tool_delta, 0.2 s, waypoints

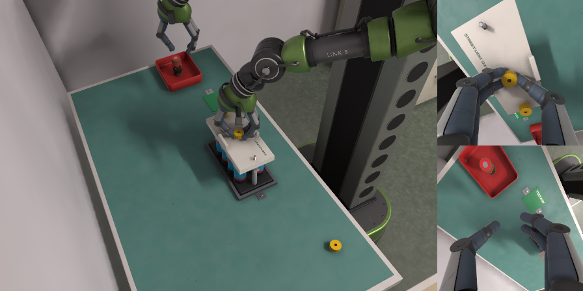R -149 657 932, 0 100 0, 99 0 -12, 34, tips 0 -26 145, 12 25 147, -12 25 147. L 7 726 653, 0 100 0, -100 0 6, 17, tips 0 18 145, 12 -16 146, -12 -15 146. Base. Camera 1557, -4 76 64, 100 6 0

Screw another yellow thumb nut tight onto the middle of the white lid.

R500500500500500500499t500500500i500500500m500500500 L500500499500500476485t500498499i500502499m500502499 B500500500
